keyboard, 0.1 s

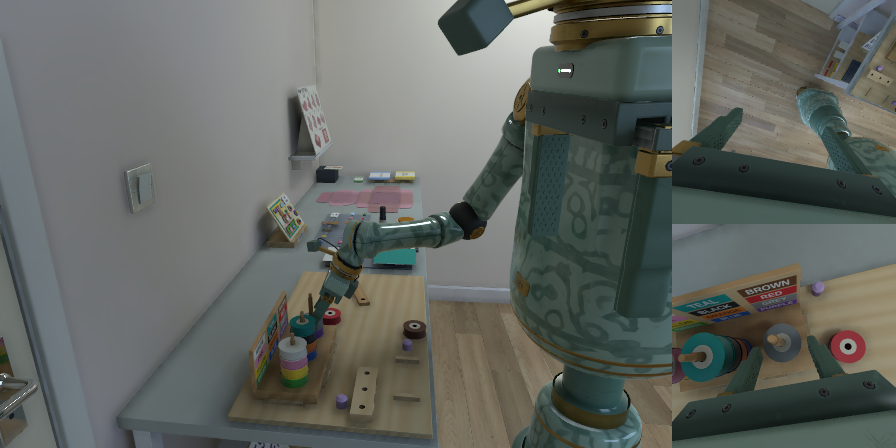R -56 524 947, -49 87 7, 15 0 99, 63. L 151 111 273, 0 100 0, 1 0 100, 110. Base. Camera 611, -1 31 95, 100 3 0

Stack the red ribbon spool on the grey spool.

R> d9 r4 w17 j1 z2
